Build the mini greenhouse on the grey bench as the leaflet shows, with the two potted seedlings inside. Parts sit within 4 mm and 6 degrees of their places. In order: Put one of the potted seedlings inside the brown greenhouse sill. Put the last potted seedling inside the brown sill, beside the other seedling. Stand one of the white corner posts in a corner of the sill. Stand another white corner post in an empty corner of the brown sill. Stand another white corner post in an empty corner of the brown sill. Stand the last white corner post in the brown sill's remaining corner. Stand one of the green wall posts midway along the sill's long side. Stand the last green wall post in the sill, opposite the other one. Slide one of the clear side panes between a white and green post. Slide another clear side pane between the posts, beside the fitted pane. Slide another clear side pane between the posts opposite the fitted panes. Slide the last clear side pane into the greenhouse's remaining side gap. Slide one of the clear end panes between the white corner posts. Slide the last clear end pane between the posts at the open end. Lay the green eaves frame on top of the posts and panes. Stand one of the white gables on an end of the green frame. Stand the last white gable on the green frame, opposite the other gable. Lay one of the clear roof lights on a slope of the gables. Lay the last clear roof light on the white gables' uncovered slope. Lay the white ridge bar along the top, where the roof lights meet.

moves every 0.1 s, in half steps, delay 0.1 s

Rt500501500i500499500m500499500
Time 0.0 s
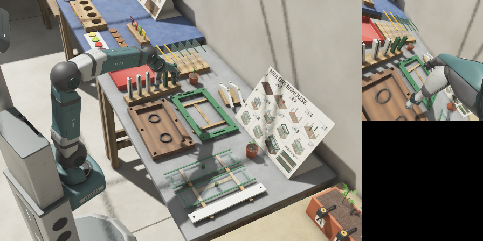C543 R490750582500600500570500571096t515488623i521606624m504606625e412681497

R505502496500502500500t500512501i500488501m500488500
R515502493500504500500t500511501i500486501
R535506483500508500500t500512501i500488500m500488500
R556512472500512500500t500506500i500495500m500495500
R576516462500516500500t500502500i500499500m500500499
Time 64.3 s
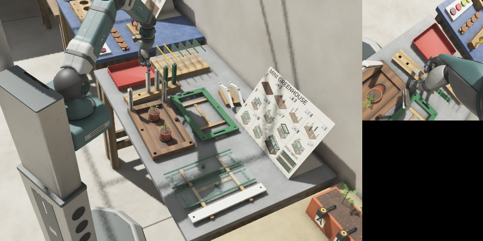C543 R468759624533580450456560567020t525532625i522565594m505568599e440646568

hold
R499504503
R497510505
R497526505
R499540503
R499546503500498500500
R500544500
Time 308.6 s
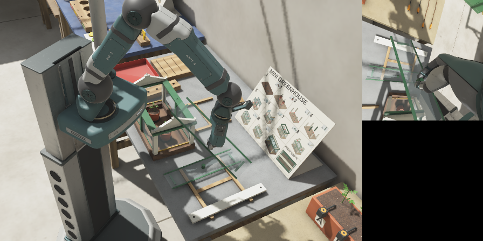C543 R535732487487576563487562423007t516534624i521556625m504556626e474618490

R486510590494508523500
R485508580492508521500
R489506547
R497502511499502504500
R498500494501500502500
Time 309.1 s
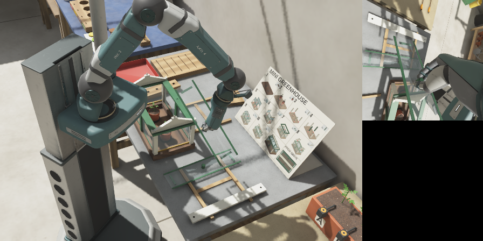C543 R532734506478577560473555421007t516534624i521556625m504556625e479620499

hold
hold
hold
R492502534494504508500
R484506570489506518500t500511497
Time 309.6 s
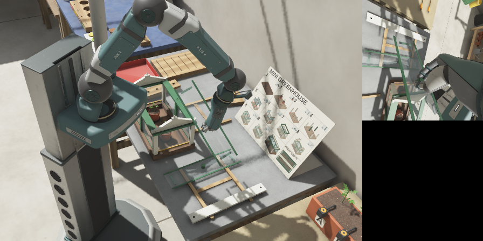C543 R532734506478577560472554421007t516534624i521556625m504556625e479620499

R482506585485506519500
R480502579483506518500
R476500570483506518500
R474500565480504517500
R476500566479504515500
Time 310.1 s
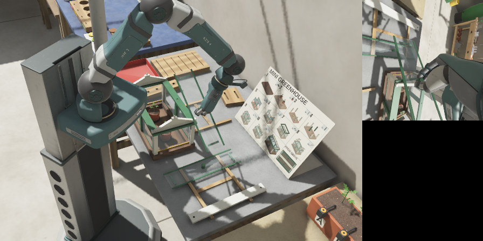C543 R526735528467581549460535415007t516534624i521556625m504556625e484624510

R476500564479502513500
R473496561476502511500
R472494559476502510500t499512496
R472494559475502508500
R472496559475500508500
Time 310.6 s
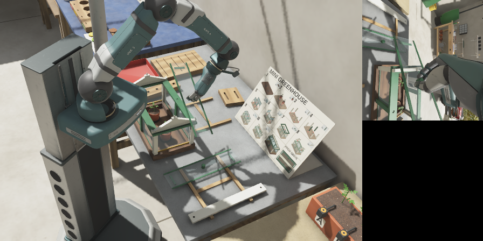C543 R518735545459586531455511411007t516534624i521556625m504556625e486629524

R472496557473500506500
R471494555474500504500
R470496551473498502500
R469500549475498501500
R469506547475496499500
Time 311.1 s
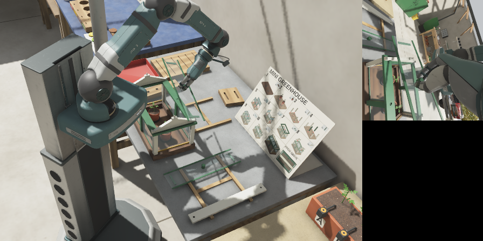C543 R509734560456590508456486411007t515534624i521556625m504556626e485636538

R468512545475496499500
R471520540479496498500
R475530535480496498500
R482544524484498496500
R490554516
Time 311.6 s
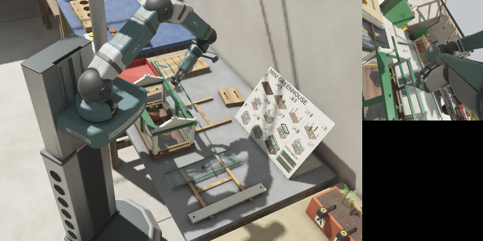C543 R501740571458590487459468415007t515534624i521556625m504556626e483646551

R495548506497500499500
R498534501
R499516498
hold
hold
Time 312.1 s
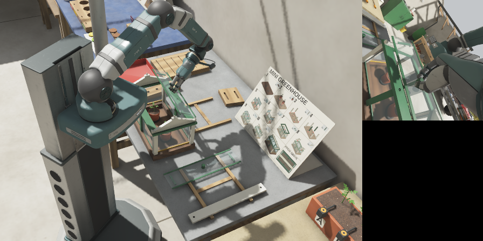C543 R501749573459590484459466415007t515534624i521556625m504556626e485654556

R500500500
hold
hold
hold
R500490500
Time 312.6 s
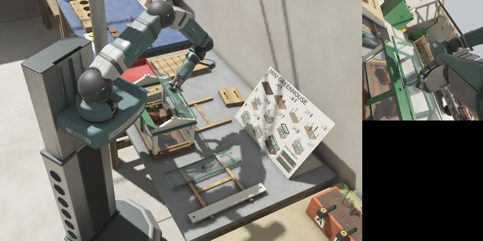C543 R501749573459590484459466415007t515534624i521556625m504556626e485654556

R500478500
R499464498
R499454498
R500450500
R500452500
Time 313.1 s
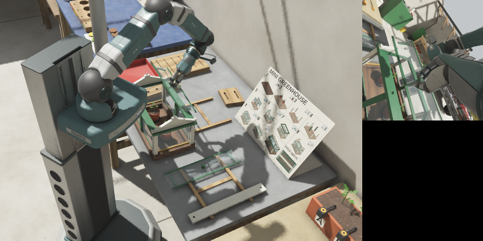C543 R501741572459590484459466415007t515534624i521556625m504556626e483650554

R500466500
R500480500
hold
R500496500
hold
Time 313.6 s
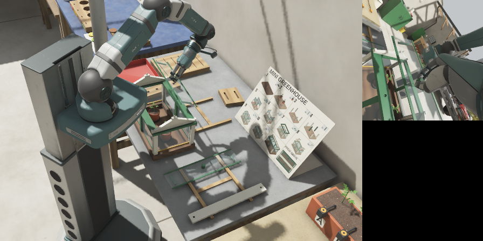C543 R501735573459590484459466415007t515534624i521556625m504556626e482646553

hold
B500500501
B501500510
B503500526
R496500501 B505500542
B506500554
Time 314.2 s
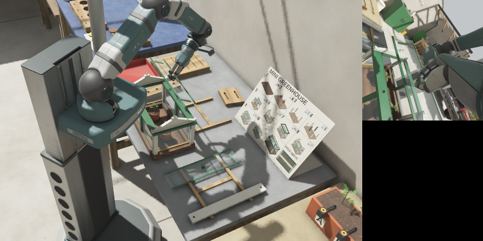C543 R498735576460590482463466413007t515534624i521556625m504556626e480646554

R499498503500500500500 B507500561
B507500561
Rt499511497m501495498 B506500556
R499500498 B505500545
B503500530
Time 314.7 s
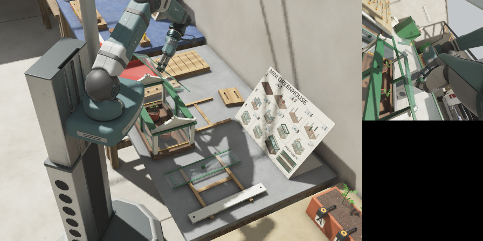C543 R484735590465590474483466407007t515534624i521556625m504556626e472646565

B500500514
R503498497
hold
hold
R500500500
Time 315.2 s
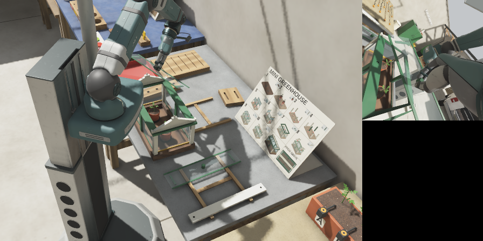C543 R482734592466590472487466407008t514534624i521556625m504557626e469645567

hold
hold
hold
R505500494500502500500
R509502489500504500500t500512496i500494498
R520502477500508500500
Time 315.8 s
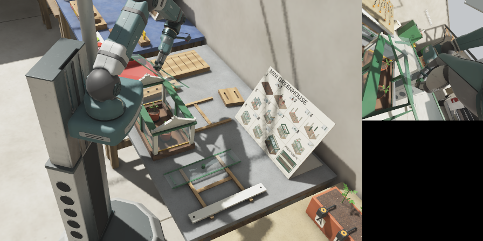C543 R482735592466590473486466407008t514534624i521556625m504557626e469645567

R529504466500512500500
R538506459500516500500
R542508454500518500500
R546508452500518500500
R545512455500518500500
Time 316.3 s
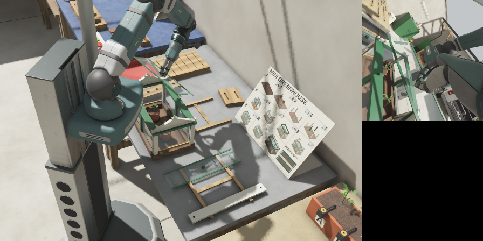C543 R490736583462590477475466409007t515534624i522556625m504557626e476643562

R538520461500516500500
R530530468500514500500
R521540479499510498500
R511546488t501512496
R503538497500502500500
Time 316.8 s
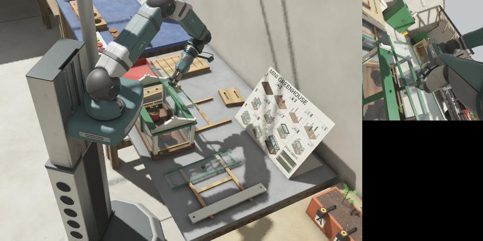C543 R500743573459590483463466414007t515534624i522556625m504557626e486646557

R500526500
R500514500
hold
hold
hold
